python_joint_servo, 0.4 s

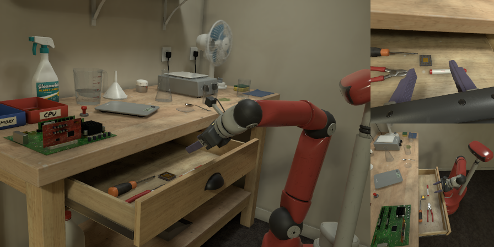R joints -3 -14 21 98 133 -85 58, 414 11 150, 45 -66 -60, -63 -71 31, 61. Torso joints 128. Camera 651 1012 488, -19 -95 -26, -98 18 7
arm.servo_j([-0.059, -0.243, 0.374, 1.717, 2.320, -1.481, 1.010])
arm.gripper.move(0.061)
torso.move(0.128)

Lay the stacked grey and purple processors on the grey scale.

arm.servo_j([-0.022, -0.250, 0.232, 1.810, 2.482, -1.242, 1.115])
